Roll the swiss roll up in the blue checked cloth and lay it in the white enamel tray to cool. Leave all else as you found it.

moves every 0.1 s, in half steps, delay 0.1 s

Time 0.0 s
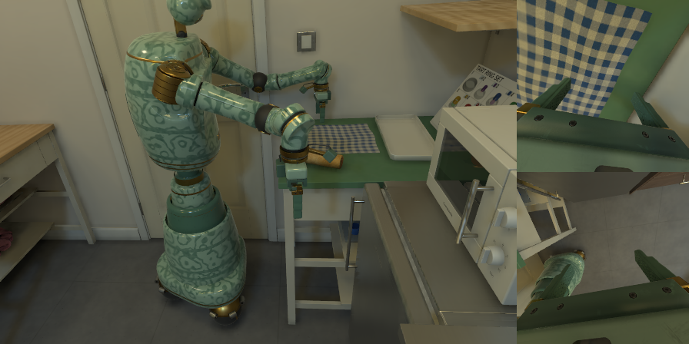C531 R516631431501600500501500400110e502599497 L562652629500600500499500600110e492611645

hold
B501499496
B504497486
B508494472
R501502498 B513491458
B516488446
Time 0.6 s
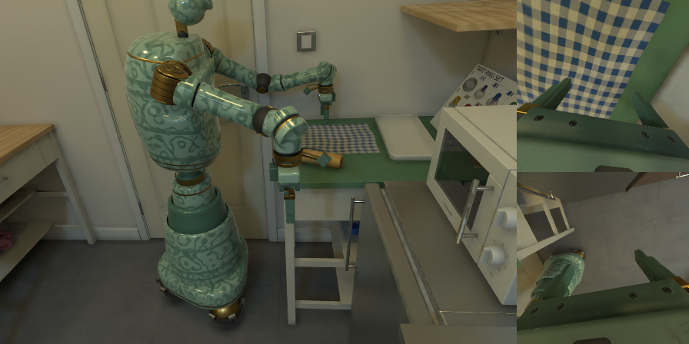C531 R509631421501600500493500400110e499599489 L570652615501600500506500600110e501611636

R501500498 L501498498 B518485436
B520483429
B522482425
B522482423
B521482425
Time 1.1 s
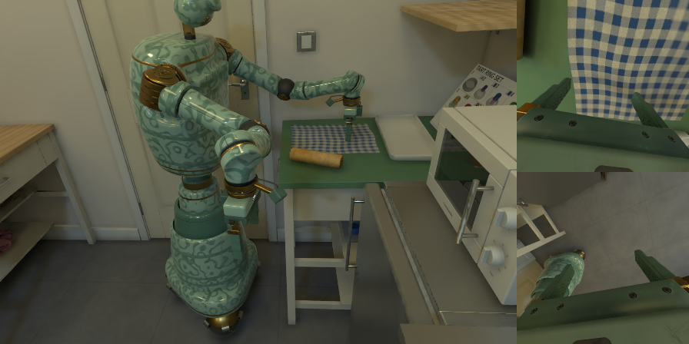C531 R480631392501600500469500405110e487599460 L587652565500600500531500595110e526611602

B521483429
B519485437
B515488447
B512491459
B508494473
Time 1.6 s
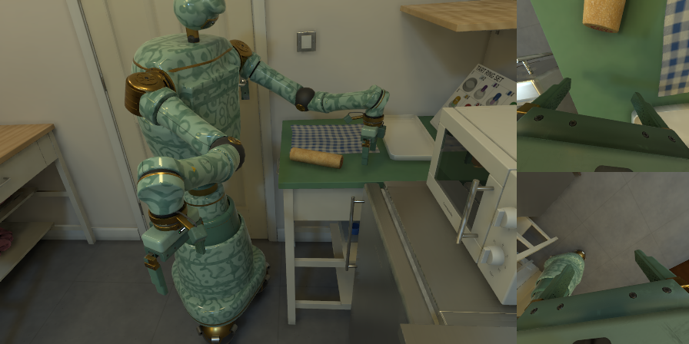C531 R450631374501600500449501414110e471599439 L591652520500600500550500586110e539611570

B504497487
hold
hold
hold
hold
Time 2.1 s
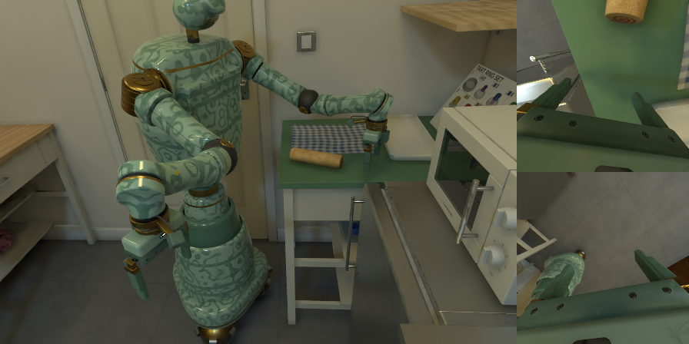C531 R446631373501600500447500415110e469599437 L591652516500600500552500585110e540611566

hold
R499488502e498490501 L499488502e499488502
R498470501e493472502 L499470502e498466501
R498454501e491456504 L499452502e496448499
R498450501e491452504 L498448501e495444497
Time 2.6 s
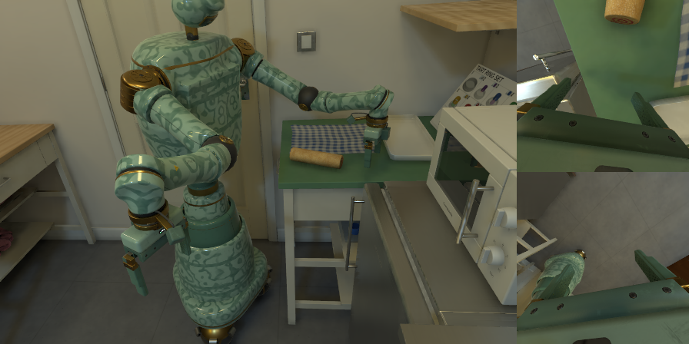C531 R446626373501600500447500415110e469594438 L591646516500600500552500585110e540605566

R500456500e491456504 L498456499e493448496
R500470500e486466505 L500470500e489454493
R500488500 Le491476494
L498498499
hold
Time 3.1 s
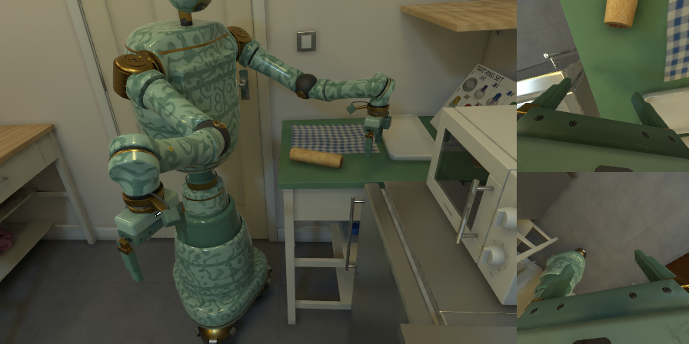C531 R446619373501600500447500415110e466587439 L591640516500600500552500585110e538595565

hold
hold
B501500498
B503498490
B508495474
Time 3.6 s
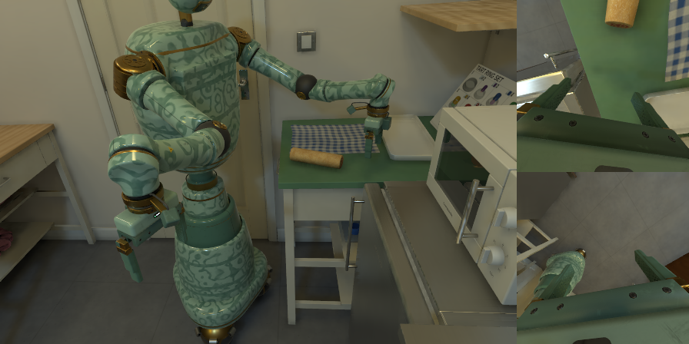C531 R445619373501600500446500416110e466587438 L591640514500600500553500585110e539596563

B514491458
B517489448
B517488446
B515490452
B512493465
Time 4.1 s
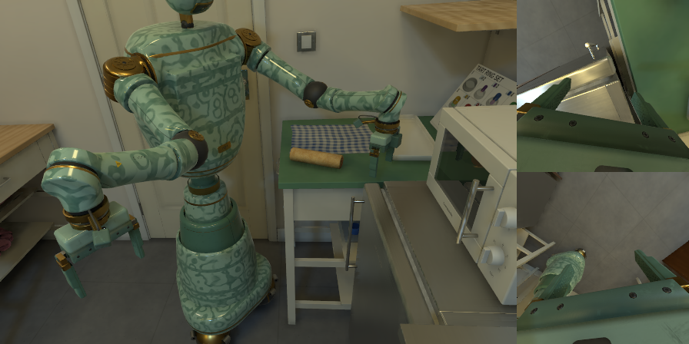C531 R419620363501600500433501426110e451587425 L587640478500600500567500575110e544596536

B506497482
hold
hold
hold
hold
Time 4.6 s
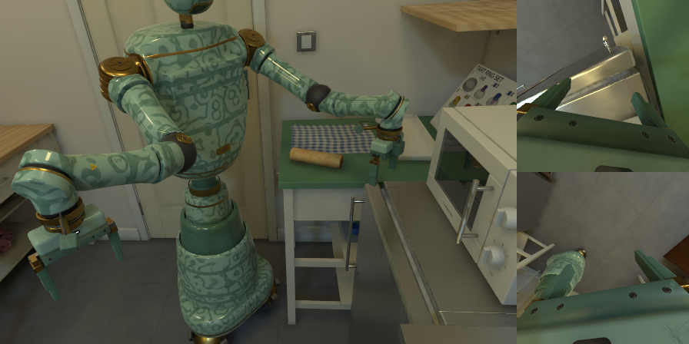C531 R414619363501600500431500428110e448587423 L586640472500600500569500572110e545596531

L500500500
hold
hold
hold
hold
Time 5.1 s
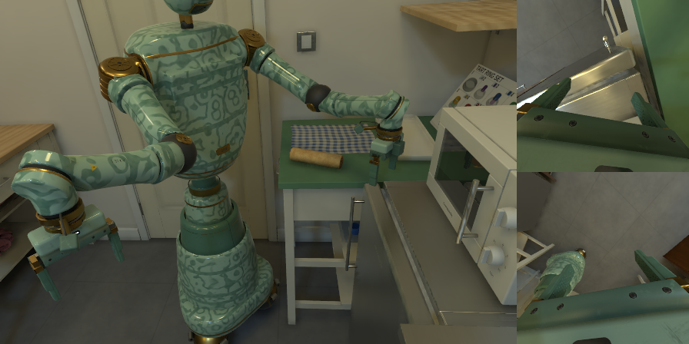C531 R415619363501600500431500428110e448587423 L586640472500600500569500572110e545596531

L496500507500508500500
L491500516500518500500
L487500525500528500500
L484502529500534500500
L483502533500536500500
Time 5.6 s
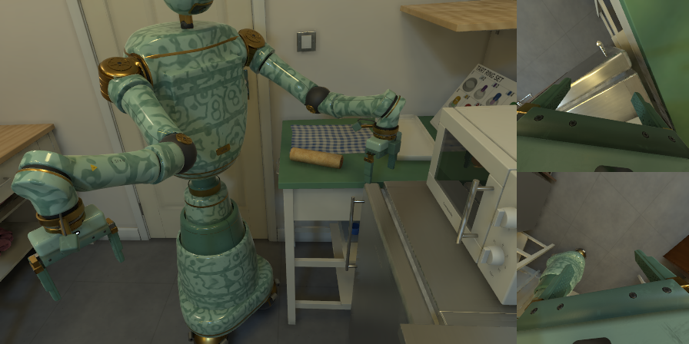C531 R415619363501600500431500428110e448587423 L584640476501600500581500559110e545600536

L482502535500538500496
L484502535499538502500
L482502535501540502495
L482502535502540501500
L483502533500538500500
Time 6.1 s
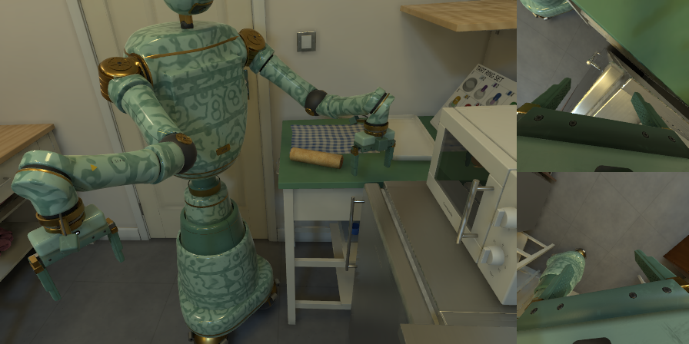C531 R415619363501600500431500428110e448587423 L579641485501600500596499527110e545606547

L483502533499538502500e509504544
L482502535501538502500e512500547
L482502535502540501500
L482504535500540500497
L482502535500538500500e506498545
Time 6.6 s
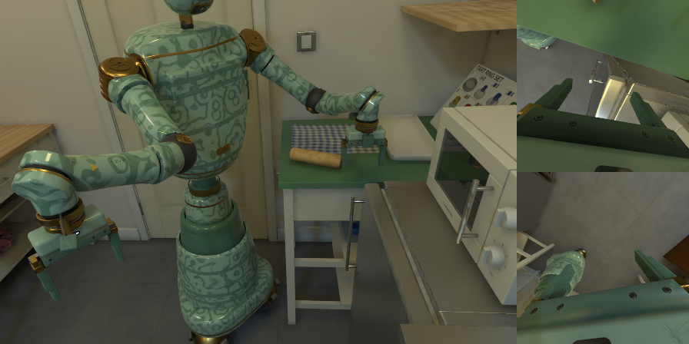C531 R415619363501600500431500428110e448587422 L575642494501600500600499491102e547607558

L482502535499538502500e510492546
L484502535499538502500
L483504533499538502500
L483502533502538501500
L482502535502540501497
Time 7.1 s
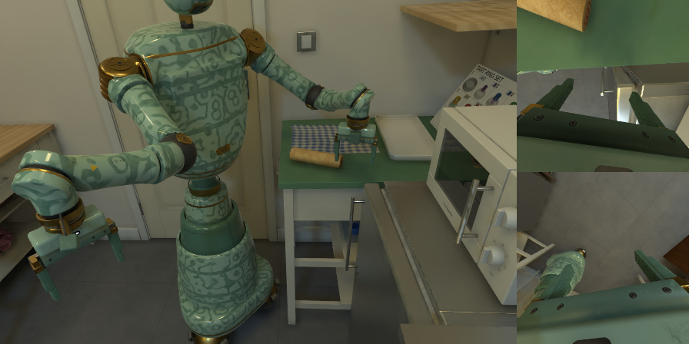C531 R415619363501600500431500428110e448587423 L570643502500600500591500458102e547607569

L482502535500540500500
L482502535500538500500
L483502533500538500500
L483502533500538500497
L482502535499538502500
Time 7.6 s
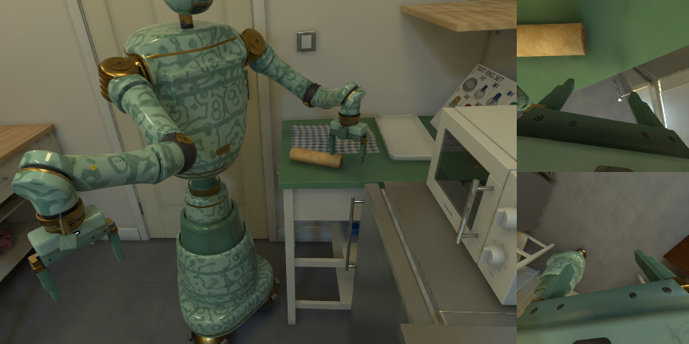C531 R415619363501600500431500428110e448587423 L566643511501600499570499429096e546608578

L482502535499538502500
L482502535500540500500
L483502533502540501500e486506529
L483502533502538501500
L482502535500538500497
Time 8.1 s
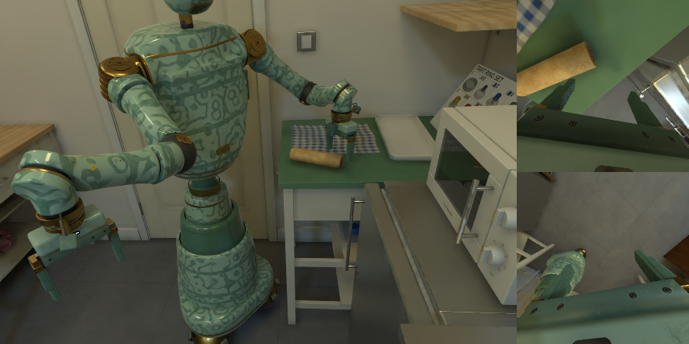C531 R415619363501600500431500428110e448587423 L561644520500600500541500409096e542609587

L482502535500538500500e492494539
L482502535500538500500e490494537
L483502533500538500500e485498533
L483502533500538500500e481502530
L482502535502540501500e481502530
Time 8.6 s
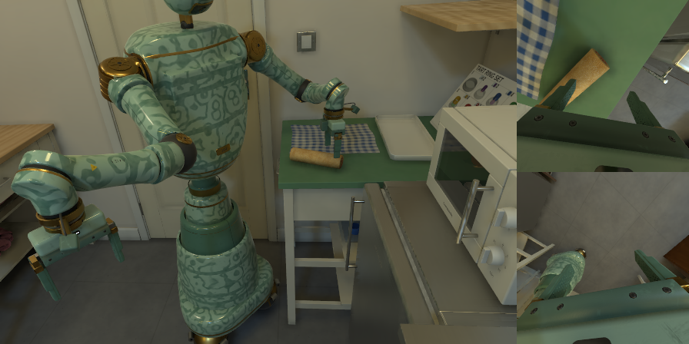C531 R415619363501600500431500428110e448587423 L557645528500600499507499400093e538609596

L482502535502540501497
L483502533500538500500
L482504535499538502500
L482502535499538502500
L485502531500536500500e472506526
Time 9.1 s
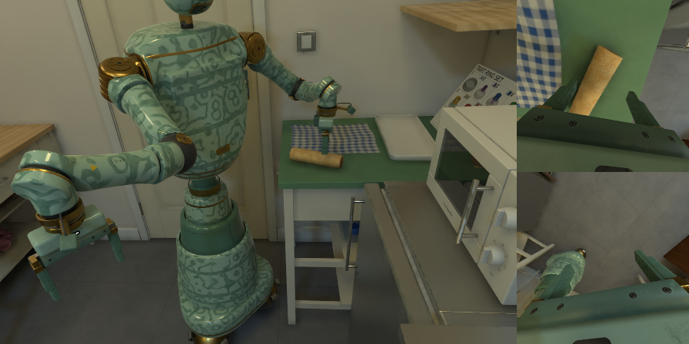C531 R415619363501600500431500428110e448587423 L553645536500600500475500403090e534609603

L487502525501530498500
L488502520502522501497
L495500511502512501497e499490512
L499500504e502492507
Le503496503
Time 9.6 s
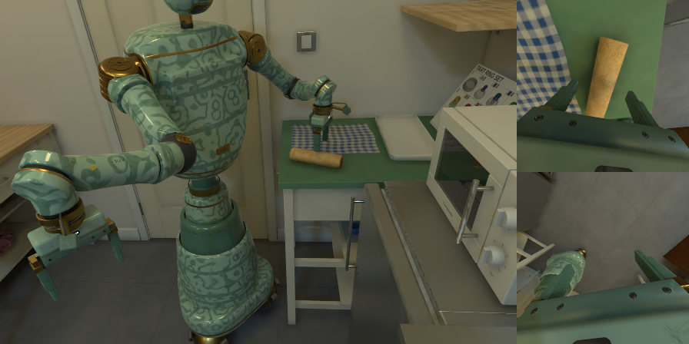C531 R415619363501600500431500428110e448587423 L551646541500600500455500411087e529609608

hold
hold
hold
L498512501
L493526502500500500496
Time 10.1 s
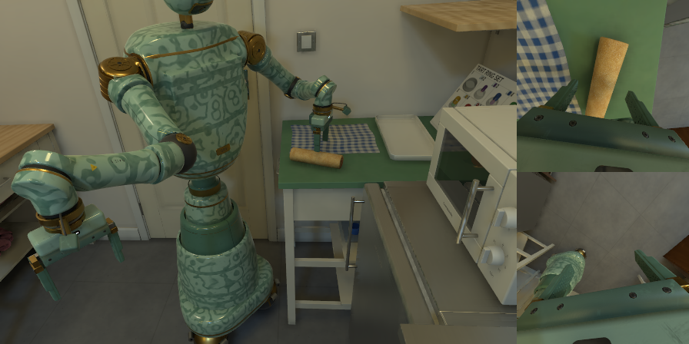C531 R415619363501600500431500428110e448587423 L550647541500600500456500410087e529609608

L491538504
L489544503500500500497e453538491
L489546503e447540490
L489546503e449536490
L491540504500502500500e456528492
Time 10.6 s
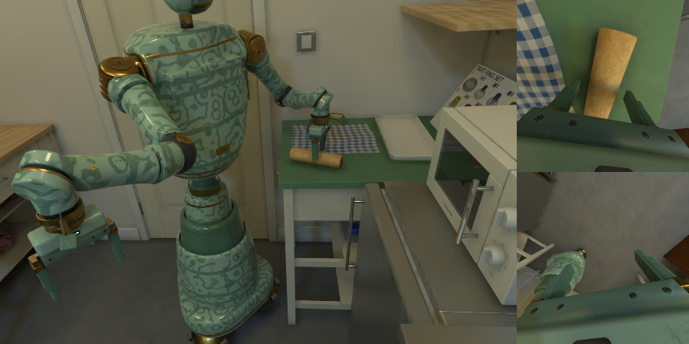C531 R415619363501600500431500428110e448587423 L548658542500600500456500410080e517618606

L493532502
L495518503
L498506501501500498497
L500500500499500498497
L500500500498500499471
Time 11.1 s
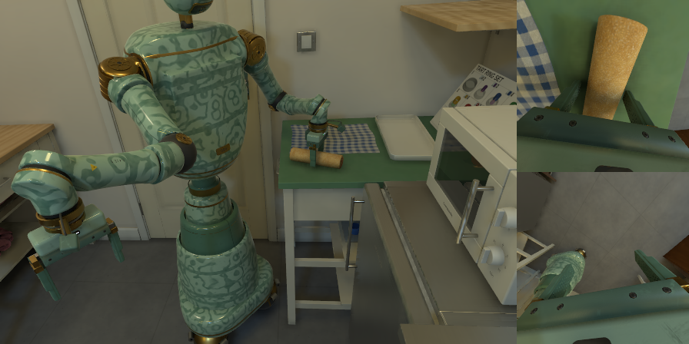C531 R415619363501600500431500428110e448587423 L547663542500600500455500411077e513621605

L500498500500500500500
hold
L498498499500500500495
hold
hold
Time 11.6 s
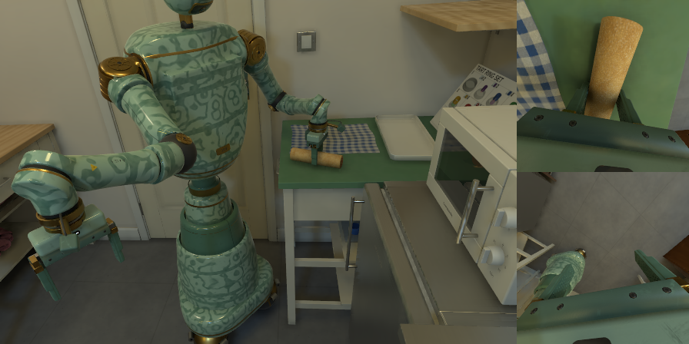C531 R415619363501600500431500428110e448587423 L547663542500600500455500411047e512621605

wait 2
L499486502
L499474502
L502478501
hold
L500498500
